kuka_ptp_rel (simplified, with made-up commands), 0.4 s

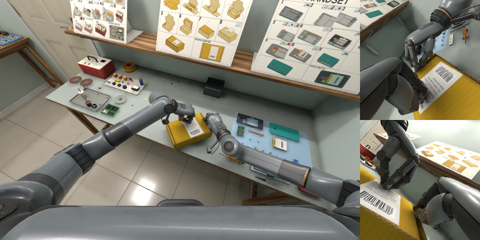R joints 13 56 -59 97 -76 -33 131, 541 -140 877, 65 19 -74, 70 23 68, 0, tips 18 46 121, 24 54 126, 6 50 124, -13 40 64. L joints 34 29 -48 96 65 -53 -29, 533 -45 881, 4 -17 -99, -22 96 -17, 0, tips 13 -39 119, 24 -50 125, 6 -53 125, -13 -52 121. Torso joints 724. Base. Head 0 54. Camera 117 2 1470, 58 0 -81, 0 -100 0

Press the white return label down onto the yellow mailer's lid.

R: PTP_REL {A1 -2.77, A2 6.52, A3 2.01, A4 10.33, A5 6.53, A6 -1.48, A7 -6.19}
R: GRIP(30.4)
R: SET_thumb({thumb_x -0.1, thumb_y -27.1, thumb_z 2.1})
R: SET_index({index_x 3.1, index_y 27.8, index_z 1.2})
R: SET_middle({middle_x 0.0, middle_y 23.5, middle_z 1.9})
R: SET_ring({ring_x 0.1, ring_y 0.0, ring_z 3.1})
L: PTP_REL {A1 -0.21, A2 3.94, A3 2.63, A4 6.18, A5 1.26, A6 -3.05, A7 2.24}
L: GRIP(33.3)
L: SET_thumb({thumb_x -0.2, thumb_y 21.8, thumb_z 2.7})
L: SET_index({index_x 1.7, index_y -23.4, index_z 0.6})
L: SET_middle({middle_x 0.0, middle_y -22.6, middle_z -0.8})
L: SET_ring({ring_x -2.5, ring_y -22.0, ring_z 0.0})
